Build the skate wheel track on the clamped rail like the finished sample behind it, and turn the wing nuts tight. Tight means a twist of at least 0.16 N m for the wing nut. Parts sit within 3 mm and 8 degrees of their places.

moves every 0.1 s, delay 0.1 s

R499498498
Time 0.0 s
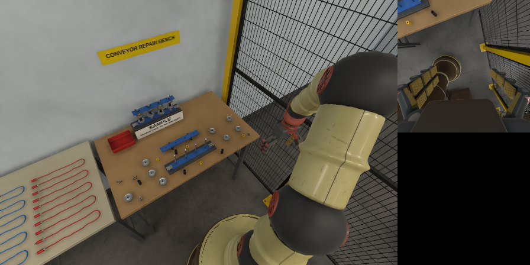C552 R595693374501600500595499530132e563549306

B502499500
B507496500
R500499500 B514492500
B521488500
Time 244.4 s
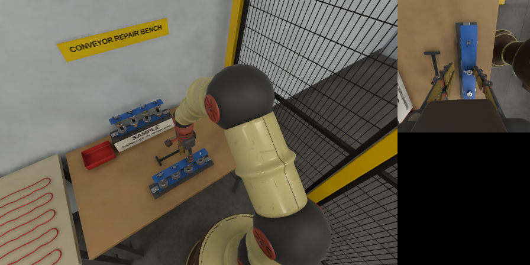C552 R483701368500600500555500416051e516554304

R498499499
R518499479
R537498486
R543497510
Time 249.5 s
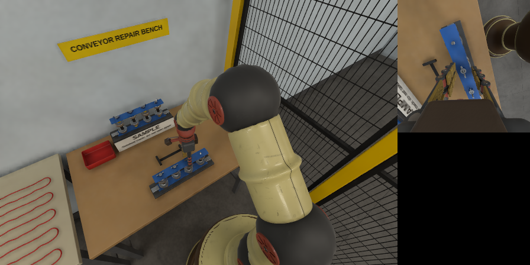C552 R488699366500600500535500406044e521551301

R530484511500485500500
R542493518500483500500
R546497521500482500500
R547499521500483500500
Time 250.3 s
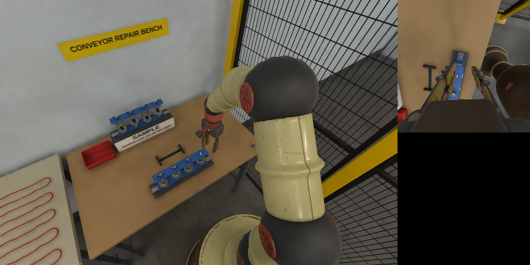C552 R520693380499600500576501435044e534551306

R546508520500482499500
R545513520501483499500
R544515520501483499500
R544516518501482499500
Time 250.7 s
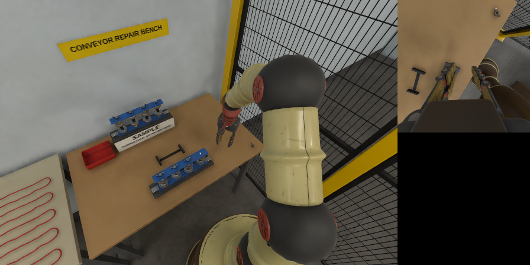C552 R537696388499600500589501454044e540554312

R544516518501482499500
R544515518501482500500
R543515519501482500500
R543516519501483499500
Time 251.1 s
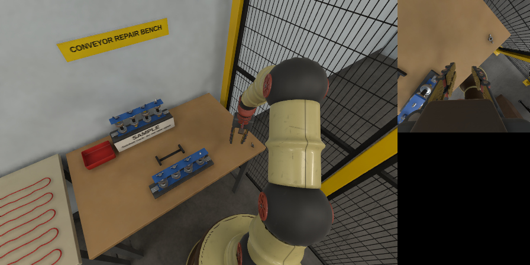C552 R555704396499600500598501480044e548561321

R543516519501483499500
R542517518501483499500
R540519518501483499500
R531521513501486499500
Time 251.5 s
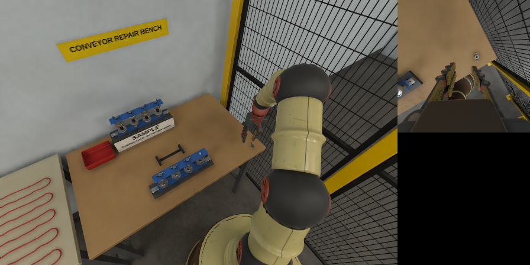C552 R576712405499600499600501509044e560572332

R518522507501491499500
R506517502
R501508500
R499500499501500499500
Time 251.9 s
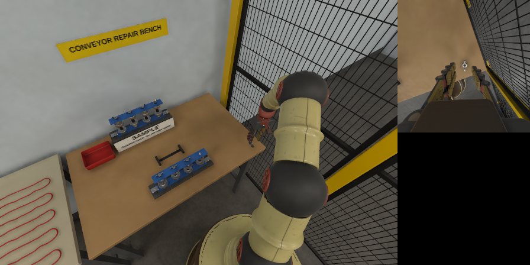C552 R583721408499600500598501520044e563578336

hold
hold
hold
hold
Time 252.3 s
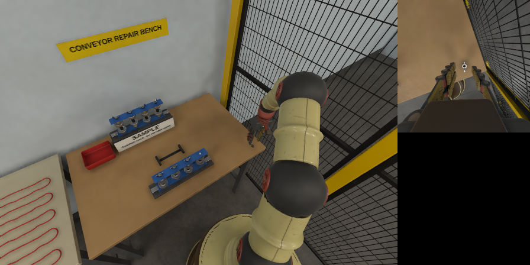C552 R583721408500600500598500520044e563578336

R498499500
R497499499
hold
hold
hold
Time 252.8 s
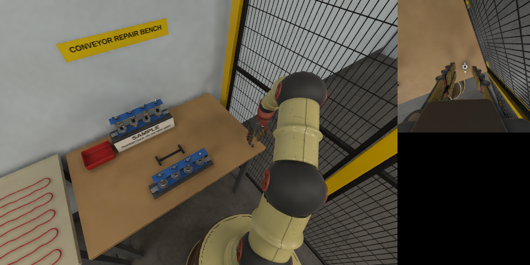C552 R582721408500600500598500520044e563578336

R501506498500500500487
R503514497
R503519496
R501517498
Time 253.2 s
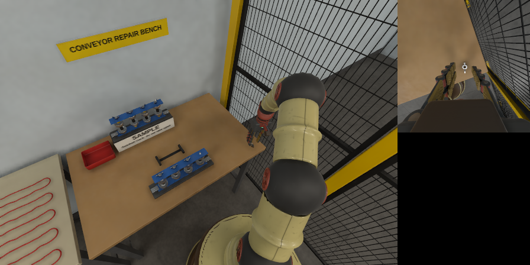C552 R583725408500600500598500520044e564580337

R500514498
R499510498
R500505499
hold
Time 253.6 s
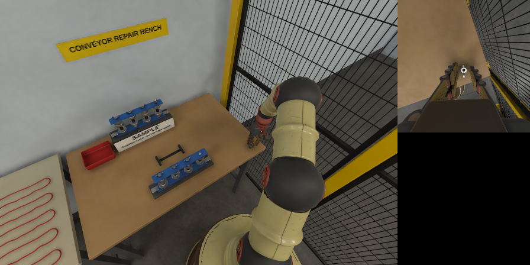C552 R583732408500600500598500520031e565584339

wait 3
R499498498500500500476
hold
R499498499
hold
